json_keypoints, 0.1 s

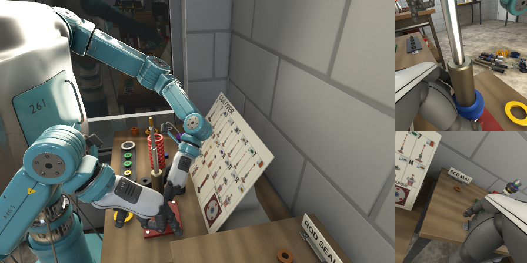R 439 -220 920, 0 14 -99, 100 -4 0, 72, tips 15 -12 123, 16 105 124, 6 44 74. L 404 -17 799, -52 -10 -85, -20 98 1, 44, tips 15 -7 125, 15 -88 125, 6 -44 71. Base. Camera 573 -535 1329, -10 85 -51, 99 12 0
{"right": {"points": [438.8, -236.9, 1038.8, 393.3, -218.3, 920.0, 485.3, -222.4, 919.8], "thumb": [15.1, -12.3, 123.0], "index": [15.6, 105.5, 123.8], "middle": [6.1, 44.0, 74.0]}, "left": {"points": [466.6, -4.8, 900.7, 397.8, 14.0, 799.0, 410.8, -48.4, 798.6], "thumb": [15.4, -6.9, 124.7], "index": [14.7, -87.7, 125.2], "middle": [6.5, -43.6, 71.1]}, "base": [0.0, 0.0, 0.000]}

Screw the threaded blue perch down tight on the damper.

{"right": {"points": [438.7, -236.7, 1039.0, 393.4, -218.3, 920.2, 484.9, -222.3, 920.0], "thumb": [15.0, -12.0, 123.1], "index": [15.8, 105.6, 124.2], "middle": [6.1, 44.0, 73.8]}, "left": {"points": [460.5, 10.1, 901.5, 389.2, 12.2, 799.8, 416.8, -46.0, 799.7], "thumb": [15.6, -6.0, 124.6], "index": [15.2, -86.9, 125.2], "middle": [6.5, -43.6, 74.1]}, "base": [-0.1, 0.0, 0.000]}
